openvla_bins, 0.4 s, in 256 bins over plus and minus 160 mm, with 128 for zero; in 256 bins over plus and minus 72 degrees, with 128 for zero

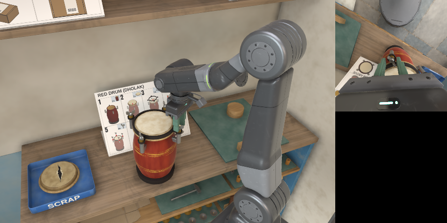R 43 51 1028, 0 79 62, -56 51 -65, 30. Base. Camera 967, 0 -79 -62

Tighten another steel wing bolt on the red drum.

126 113 117 128 127 127 69 128 128 128
